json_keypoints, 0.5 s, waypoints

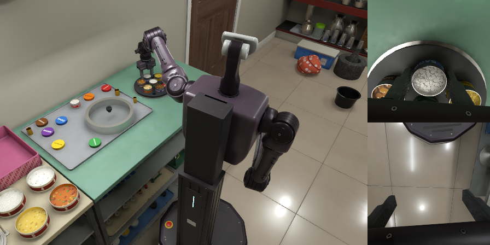R 364 -89 731, 0 0 -100, 0 100 0, 110. L 436 680 836, 0 -1 -100, 93 -38 0, 58. Base. Camera -797 -281 1851, 65 36 -67, 51 -86 3
{"right": {"points": [364.3, -88.2, 851.3, 364.1, -153.5, 731.5, 364.1, -23.5, 731.2]}, "left": {"points": [435.4, 681.3, 955.5, 471.6, 665.8, 835.7, 399.5, 695.2, 835.4]}, "base": [0.0, 0.0, 0.000]}

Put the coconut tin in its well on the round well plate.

{"right": {"points": [364.0, -88.7, 851.4, 363.9, -153.8, 731.5, 363.9, -23.8, 731.3]}, "left": {"points": [397.8, 695.7, 1022.6, 439.1, 679.8, 902.8, 357.9, 713.0, 902.5]}, "base": [0.1, 0.0, 0.000]}
